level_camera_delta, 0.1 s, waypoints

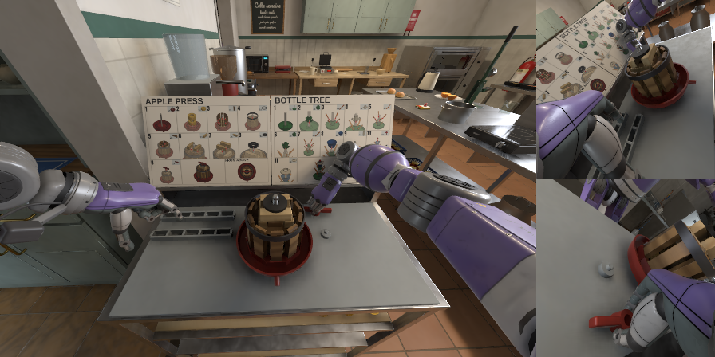R 174 486 441, -20 97 16, -62 0 -78, 13, tips 16 27 124, 15 66 125, 7 44 71, -10 40 63. L -240 320 233, 0 100 0, -68 0 -73, 59, tips 15 4 124, 15 -98 125, 6 -44 74, -10 -40 66. Base. Head -12 38. Camera 517, 0 61 79, 100 0 0

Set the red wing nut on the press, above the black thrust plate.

R500490500500501501488t502528490i504473489m500500496r500500496 L500500500500501501499t500500500i500500500m500500499r500500500 B500500500 E504503
